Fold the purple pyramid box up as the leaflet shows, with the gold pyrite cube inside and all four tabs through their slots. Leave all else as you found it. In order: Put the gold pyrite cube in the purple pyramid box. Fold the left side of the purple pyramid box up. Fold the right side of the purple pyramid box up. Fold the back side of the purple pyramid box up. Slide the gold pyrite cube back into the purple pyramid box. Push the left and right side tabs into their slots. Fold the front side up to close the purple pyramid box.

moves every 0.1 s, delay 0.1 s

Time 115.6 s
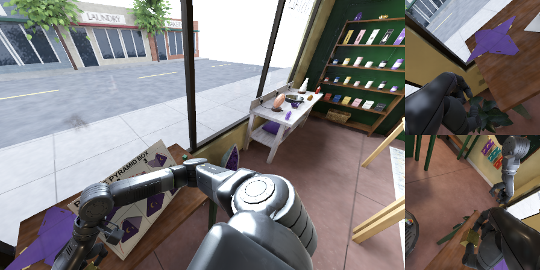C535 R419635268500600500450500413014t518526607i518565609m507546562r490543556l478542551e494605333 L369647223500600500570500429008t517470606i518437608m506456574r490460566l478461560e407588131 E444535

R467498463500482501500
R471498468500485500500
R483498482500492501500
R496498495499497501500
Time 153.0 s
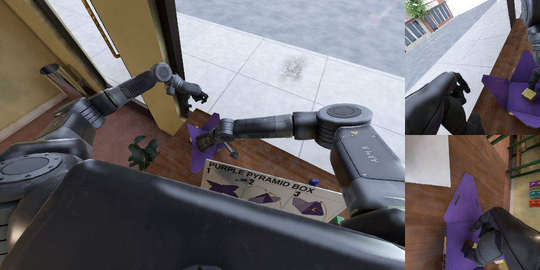C562 R505659319507589544413527459016t515525624i515569626m506543574r491540566l479539559e587572292 L491631358516598485405511470028t516483607i516424608m506456574r490460566l479461560e404585307 E515561

R505465497488498504500i500499499 L479502475501486502500t501491500i500505500
R512461496488498505500 L483504477500486503500i500504500
R520461495488498505500 L487505479500485503500t500499500i500501500
R526466495488497505500 L489506481500485502500t499507499i501504499m500500499r500499499l500500498
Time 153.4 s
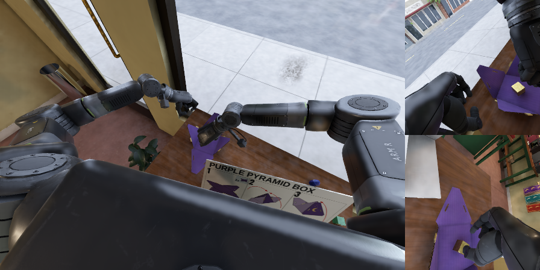C562 R507645318500596528413514452016t515525624i515569625m506543574r491540566l479539559e593565292 L482633348515598490413508451010t517470607i517434608m506456574r490460566l479461560e391581297 E515561

R529475494489497505500 L491507483500486502500t500503500i500502500m500500501r500499500l500500499
R535485492491498504500e525501482 L492508484500486502500t500500499i500501500
R539493490493498504500e526499480 L494508485500486502500i500501499m500500499r500500499l501500499
R535497491494497503500e521502482 L496508487500486502500t500499500i500500499m500501500r500501500l501500501
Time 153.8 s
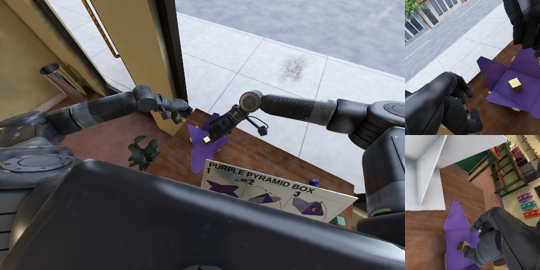C562 R519634315492599513415500448016t515525624i515568625m506543574r491540566l479539559e604564285 L477636341514599493426506433012t517473607i518437608m506456574r490459566l478461559e384580290 E515561

R527500494496497503500e514505486 L498509489500486503500i500501500m500501500
R516507497498498502500 L501511490499487502500t500499500i500501500m500500499r500500499l500500499
R507514499499498500500 L505513491499489501500t500499500i500500501m500499500r500499500l500500501
R499517502 L507515493499492500500t500497499i500501499m500500499r500499499l500500499
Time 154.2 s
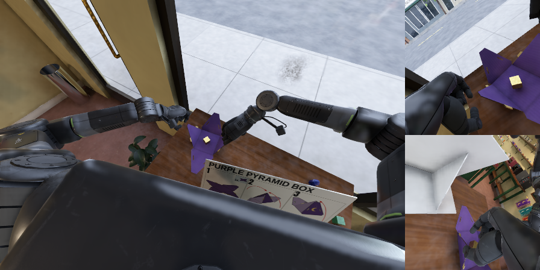C561 R530635312487599507417493445016t515525624i515568625m506543574r491540566l479539559e611566279 L476641337512599495441503419010t517472606i518437607m506457574r490460566l479461559e384584287 E515561

R494515502 L508513495500495500500t500498500i500499500m500500501r500500501l500500501
R496509501 L505507497500497501500t500499500m500500501
R499503500
L501499499500500500500
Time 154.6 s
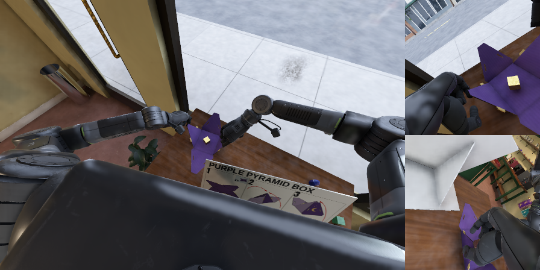C562 R529641313488599506417493444016t515525624i515568625m506543574r491540566l479539559e608570280 L478646334512599495448502414008t517469606i518437607m506457574r490460566l479461559e387590286 E515561

hold
hold
R493496501500500502500t500496500i500504500 L507496496500500499500
R486493503500500503500t500492500i500509500 L514493493
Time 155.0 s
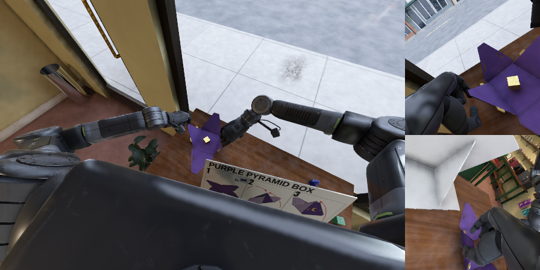C561 R529641313488599506417493444016t515525624i515568625m506543574r491540566l479539559e608570280 L479646334512599495448502414008t517470606i518437607m506456574r490460566l479461560e387590286 E515561

R484492503501500503500 L516492493499501498500
R485492503e493497507 L514493494499502498500
R485493502501501502500e493497507 L514495493500503498500
R484494502501503503500e494500505 L516496493500504497500
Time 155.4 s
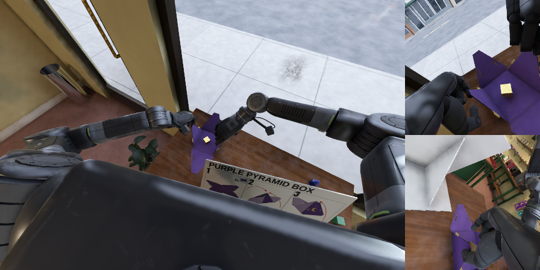C562 R522638315484599507418491444028t515517624i515577625m506543574r491540566l479539559e605570282 L485643332515599494447503415008t517470606i518437607m506456574r490460566l479461560e390592287 E515561

R483495502500507503500e496503502 L517500492498502493500
R484496503499511503500e499502500 L518505492495499489500
R486496504498514504500e500502499 L517510494494500486500
R487497506498516504500e501501499 L515513496494502484500
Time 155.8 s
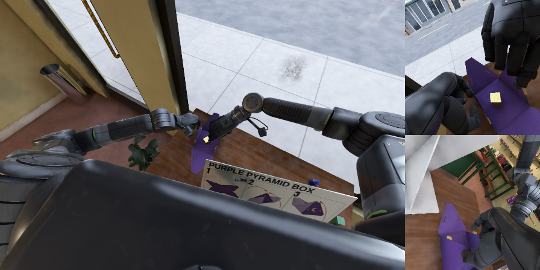C562 R514636317481598508412486455028t515517624i515577625m506543574r491540566l479539559e603570284 L493645329527596489446505416008t517470606i518437607m506456574r490460566l479461560e392596287 E515561

R487499507498516503500 L511515499494500483500
R487500507497516502500 L509516500492497483500
R487499507496516501500 L507514501490494484500
R489500507496516500500 L504513501489493485500
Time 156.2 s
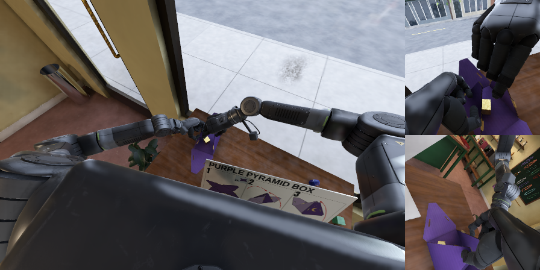C561 R508636320479597508404481478028t515517624i515577625m506543574r491540566l479539559e603571284 L498651329549585480449509415008t517470606i518437607m506456574r490460566l479461560e392598284 E515561

R492501506496516499500 L502511500488494486500
R495501506496516498500 L500508499489494487500
R498500506496516496500e493475511 L500503500491494492500i499500501
R500500506496517495500e491467513 L501501499493495497500
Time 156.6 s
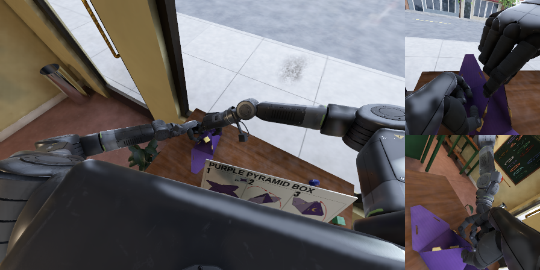C562 R505637323484598506401483503028t515517624i515577625m506543574r491540566l479539559e601567286 L499655329567569472459504409008t517470606i518437607m506456574r490460566l479461560e392598284 E515561

R501501505496516495500e486468514 L501499499497497500500
R501503502496513494500 L501500498
R501504501496510492500
R501504501497508492500 L498499500
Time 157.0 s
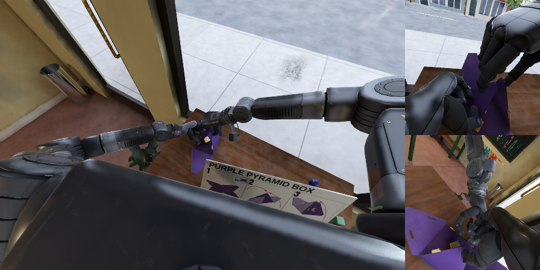C561 R506639325493600503403493524028t515517624i515577625m506543574r491540566l479539559e595554292 L500655329569567472462500407008t517470606i518436608m506456574r490460566l479461560e393599283 E515561

R501502501498505495500 L486500508504503503500
L473502516509506505500e488462528
L475502515508505505500i500500499e490465525
L487500508e496483511
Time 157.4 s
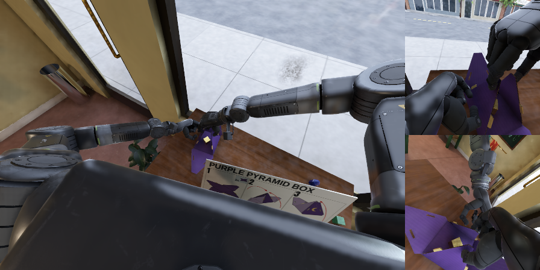C562 R506640325500600500405500530029t515517624i515578625m506543574r491540566l479539559e590548295 L492656333564572474457506410008t517470606i518436608m506456574r490460566l479461560e390591289 E515561

R501499499 Le499496502
hold
hold
hold
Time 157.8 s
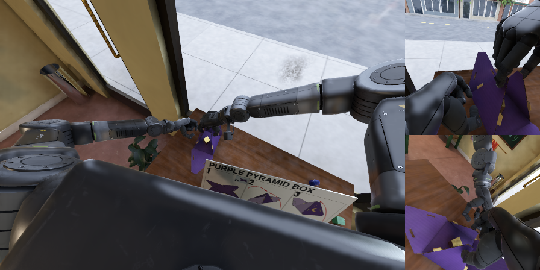C562 R506640325500600500405500530029t515517624i515578625m506543574r491540566l479539559e590548295 L490656334563573474457506410008t517470606i518436607m506456574r490460566l479461560e389587291 E515561

R500500499501500500500t500504500i500497500 L503498505505504501500t500504500i500496500
R500500498t500505500i500496500e500502500 L505498513510508503500t500510500i499490500e508488520
R500500498501499499500i500496500e502505499 L505497518513511505500t498513501i499487500e509500511
R501500499501500499500t500504500i500496500e503506499 L506498516514512505500i499490500e508513499
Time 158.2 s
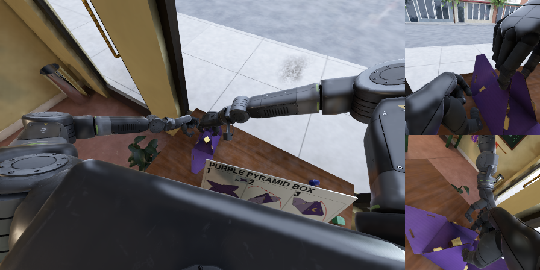C562 R506640325500600501405500530024t515520624i515575625m506543574r491540566l479539559e590548295 L491656338559577477450513415018t517476606i517430608m506456574r490460566l479461560e391584296 E515561

R501500498502500499500t500503500i500496500e501504499 L506497516515512505500i499495500
Rt500503500i500496500 L506497517515512505500t500502500
R500500498502500500500t500503500i500496500 L506497518515512505500
R500501498502500499500t500502500i500498500m500500499r499501499l500500499 L507498517515512505500
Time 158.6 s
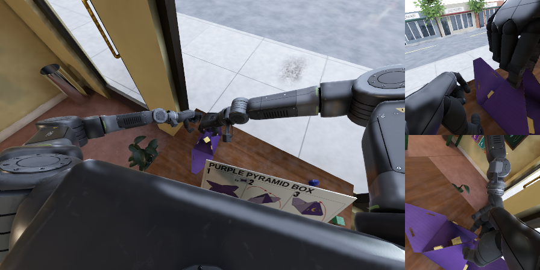C562 R506641325501600503404500529019t515523624i515571625m506543574r491540566l479539559e591550295 L493656346549586484434525429029t516483607i516423608m506456574r490460566l479461560e395590296 E515561

R501501498503500498500m500500498r499500497l500500498 L507497516515512505500
R501501497505500498500t500503500i500497500m500500497r500500497e500501500 L507497516515512505500
R500502496506500498500r500500497l500501498 L506496516515512504500
R500501496507500497500m500500498 L507496515514512504500
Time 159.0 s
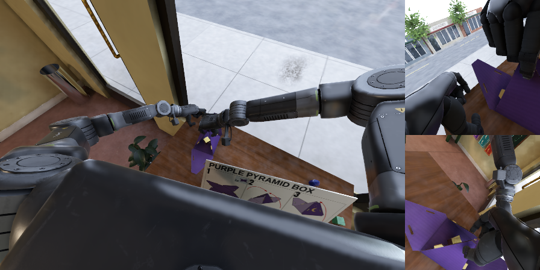C562 R506641325504600509404501529016t515525624i515569625m506543572r490540564l478539557e590550295 L496655354541591496421533449029t516483607i516423608m506456574r490460566l479461560e400593298 E515561

R499500497507500497500t500503499i500497499m500501498r500501498 L508492516511513503500
R499501497507500498500l501500499 L511487518507515502500
R500502497507501498500t500501500i500498500 L515480519506516501500
R500501497507501497500m500500501r500500501l501500500 L518475517505517501500
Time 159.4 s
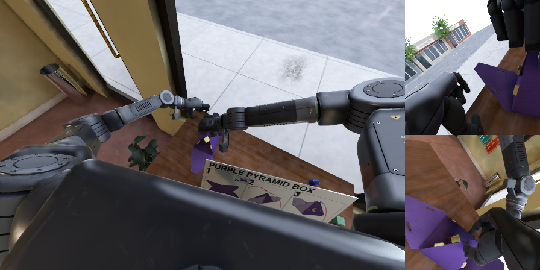C562 R506642324508598519405502530012t515528623i515566625m506544569r490541562l479540556e592556293 L499651362537593501411536472029t516483607i516423608m506456574r490460566l479461560e407596302 E515561

R500501496507500497500t500501500i500499500 L520475514505517501500
R499501495508500497500 L521476511505516500500
R499501496508500498500 L522482504504515500500
R499501496507501498500 L522489498504515501500
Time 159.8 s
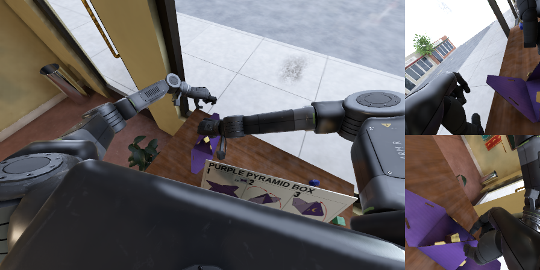C562 R505642323512595529405502531012t515528624i515566625m507544570r490541563l479540556e593562291 L507642368537593498407537497029t516483607i516423608m506456574r490460566l479461560e419593310 E515561

R500501497505501498500t500500501m500500501l500499501 L526496491505513501500e524496511
Ri500501500r500500501 L533499485504512500500e524498508
Rm500500502 L532499482504511499500
Rt501500500r500500501l500500501 L526500483504511499500
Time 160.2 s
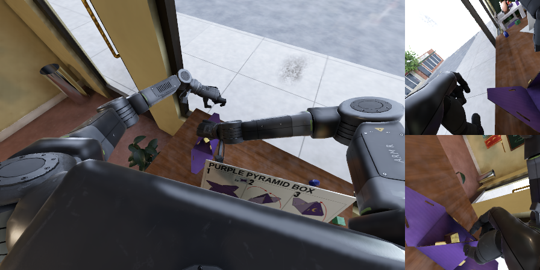C562 R505643323514593535405502532012t515527625i515566625m507544571r490541563l479539557e593566291 L520640364536593497409536517029t516483607i516423608m506456574r490460566l479461560e429592315 E515561

Ri500499500 L516503485503508500500
Rr500500501 L506508487501504500500
L499510488499501500500
Rm500500501 L496508488498500500500
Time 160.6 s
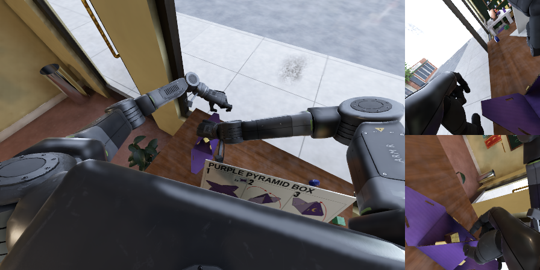C562 R505643323514593535405502532013t515527624i515567625m507544572r490540564l479539558e593566291 L525643358536593496411536527029t516483607i516423608m506456574r490460566l479461560e434593316 E515561

L495501487495501501500
L493493483490503503500
L492488479487503504500
L491488478486503504500
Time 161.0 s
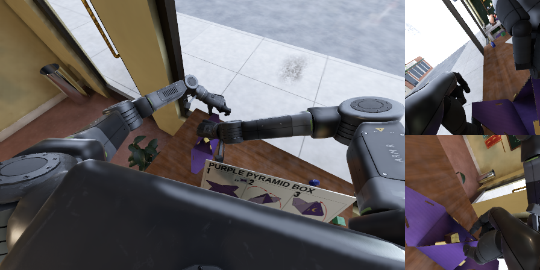C562 R505643323514593535405502531013t515527624i515566625m507543573r490540564l479539558e593566291 L522643351534593485411536526029t516483607i516423608m506456574r490460566l479461560e432594314 E515561

L493491482489503503500
L497495491
hold
Rl500500501
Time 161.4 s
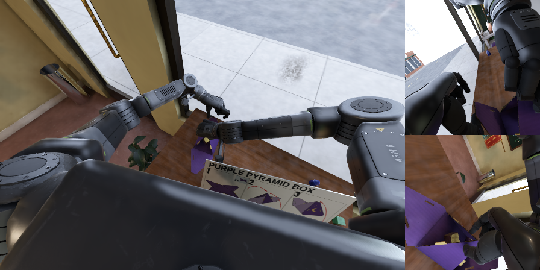C562 R505643323514593535405502532013t515527624i515566625m507543573r490540564l479539558e593566291 L520640345530592473410536524029t516483607i516423608m506456574r490460566l479461560e430594315 E515561

hold
R500498499e498496502 L498498496497500500500
R499497499 L495497491494501501500e498497501
R499497499t500499500i500501501 L494497487492501501500
Rt499500500i499500500 L495498487492502501500
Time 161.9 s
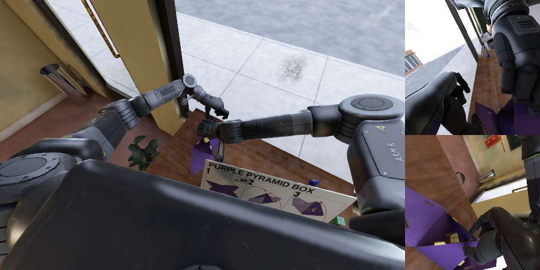C562 R505642323514593535405502532013t515527624i515567625m507543573r490541565l478539559e593565291 L518639343529590468410537523029t516483607i516423608m506456574r490460566l479461560e430593315 E515561

Rt500499500i500501500 L497499490494501501500
hold
L500499498
hold
R500499499
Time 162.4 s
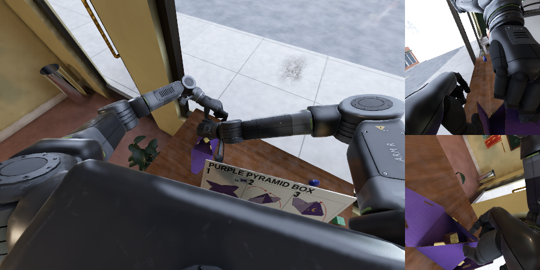C562 R505642323514593535405502532015t515526625i515568625m507544573r490541565l478539559e593565291 L517639340528588461410538521029t516483607i516423608m506456574r490460566l479461560e429594314 E515561

R500500499 L499499496499501501500
R500501499t500502500i500498500 L496500491497501502500
R500501499 L495501488495500502500
L495501489494500501500
L497500492496500501500t501500499
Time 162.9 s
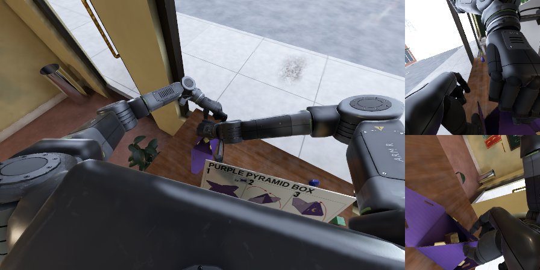C562 R505643323514593535405502532013t515527625i515567625m507544573r490541565l478539559e593566291 L516640337526587457409537520029t516483607i516423608m506456574r490460566l479461560e428594313 E515561

hold
hold
L500499498
L499500496499500500500t500501500
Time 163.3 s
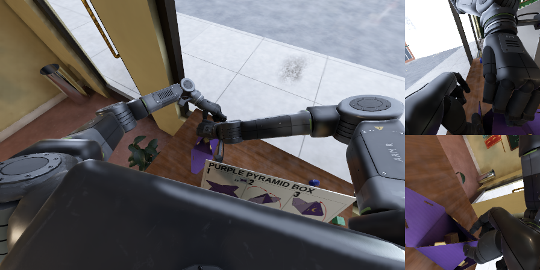C562 R505643323514593535405502532013t515527625i515567625m507544573r490541565l478539559e593566291 L515640335525585454409537519028t517483606i516423608m506456574r490460566l479461560e427595313 E515561

L498501494498500500500
L498502493498500500500
L498502492498500500500
L497502492498500500500
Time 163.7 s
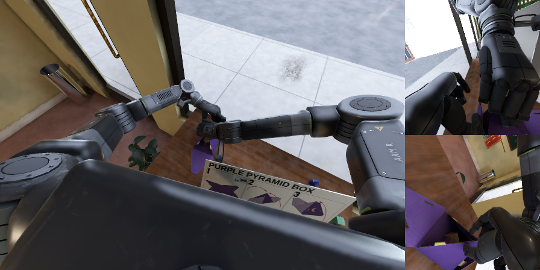C562 R505643323514593535405502532013t515527625i515567625m507544573r490541565l478539559e593566291 L514641333525584452409537518029t517483607i516423608m506456574r490460566l479461560e426595312 E515561

L497502493498500500500t499501500
L498502494498499500500
L499502495498499500500
hold
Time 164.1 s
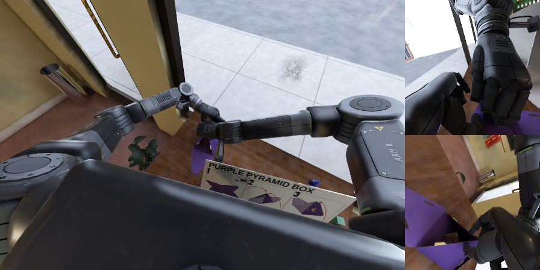C562 R505643323514593535405502532013t515527625i515567625m507544573r490541565l478539559e593566291 L513642331525583450409538516029t516484607i516423608m506456574r490460566l479461560e425597311 E515561

L500501497
hold
L500500498t501501500
R500497499 L499501501t501498500i500503500
R500488500497499501500t500499500i499500500r500500501 L495506516502495501500t502495500i501505500
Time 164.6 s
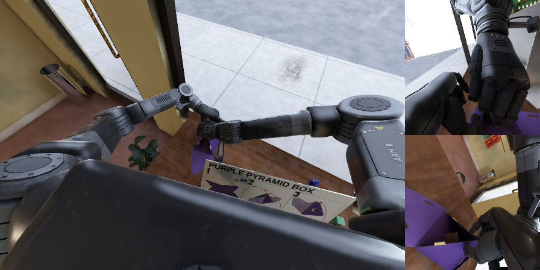C562 R505643323514593535405502532013t515527625i515567625m507544573r490541565l478539559e593566291 L513642330525582449409538516029t515484607i516423608m506456574r490460566l479461560e425597310 E515561

R501479500494498502500t500497500i500502500m500500501 L488510531503490502500
R502478501492497502500t500496500i500504500r500500501 L470509529505488501500t501496500i501505500e480494497
R502481501492497502500 L455506517506489500500t500497500i500503500
R504483501492499502500 L446504508506490501500
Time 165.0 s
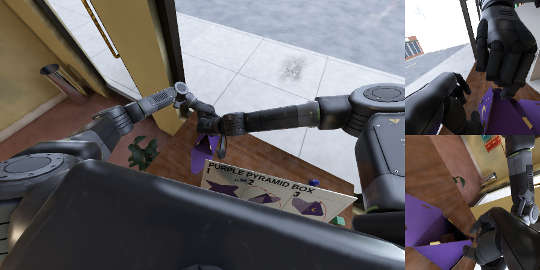C562 R505637323511595528404503529016t515525625i515568625m507544574r490540565l478539559e593557292 L507646340529585455407536507022t517479607i517428608m506456574r490460566l479461560e422596310 E515561

R506486502492502502500 L449502503506491501500
R511492508491503502500 L464502493508495501500t500501499i500502499
R513498513491503502500 L482503481509500502500t500499499i501504499m500500498r500500498l500500498
R512501514493503501500 L490502474508503502500t500501500i500501500m500500501r499500500l501500500e475491485
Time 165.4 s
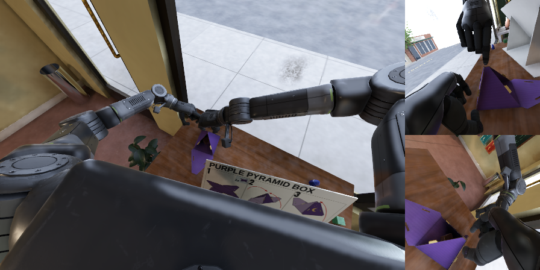C562 R508632325509598516404504529019t515523625i515570625m507544574r490540566l478539559e594546293 L487648342533589468406535499019t517477607i517430607m506456574r490460566l479461560e404593302 E515561

R509502513495502501500e493492503 L492502471507503502500t500498500i500502500m500500499r500500499l500500499
R507503512496502501500e495495502 L492501470506503502500t500500501i499497501m500500501r500500501l500500501
R507503511497502501500e498501501 L491501470506504502500
R505504507497502501500 L491502470506504502500
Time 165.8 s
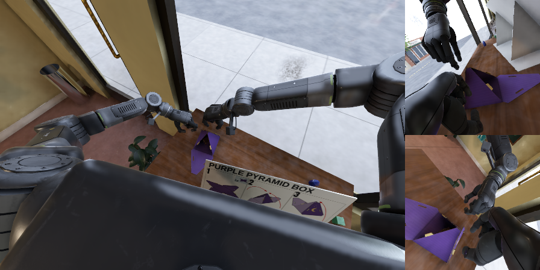C562 R511633331507599507405505532019t515523625i515570625m507544574r490540566l478539559e591542294 L482649330529593477405531506017t517476606i517432607m506456573r490460565l479461559e394590295 E515561

R503504505497501501500 L492501470506503502500
R502506503497501502500 L493502471506503502500
R501506503497501502500 L494503470506504502500
R500511505497501503500 L496506464506506504500
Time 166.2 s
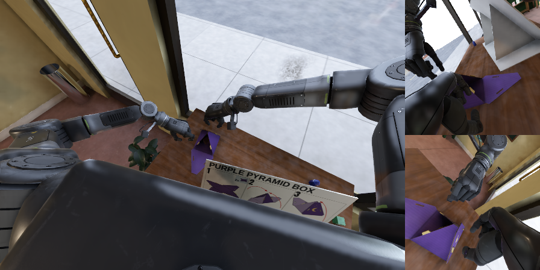C562 R513635334505600502406504534019t515523625i515570625m507544574r490540566l478539559e592546294 L479650319525596484405527514018t517476607i517430608m506456574r490460566l478461560e387586289 E515561

R498516505496501504500 L500508458506508507500
R497519505495502504500 L508511455507509509500
R497518504496502504500 L517513454506509509500
R498514502497501503500 L524515454506508509500
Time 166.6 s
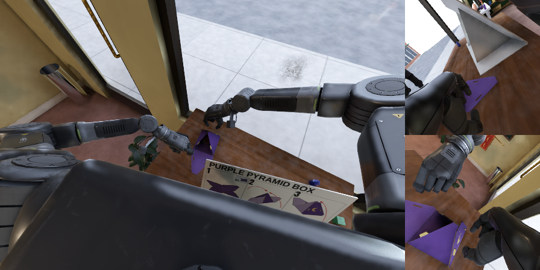C562 R512641336501600496407502536019t515523625i515570625m507544574r490540566l478539559e592556294 L478655302515599492405516526018t517476607i517430608m506456574r490460566l478461560e384584286 E515561

R499509501498501502500 L526517457506508509500
R500504500 L521518467505505506500
R500500499500500501500 L513519480503502503500
L505515490
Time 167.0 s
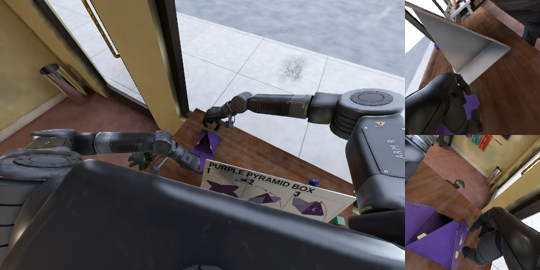C562 R510646337497600492407500537019t515523625i515570625m507544574r490540566l478539559e591563293 L487662285503600498407503537018t517476607i517430608m506456574r490460566l478461560e391594287 E515561

L502509497
L500506499
L501504499
L500502499500500501500
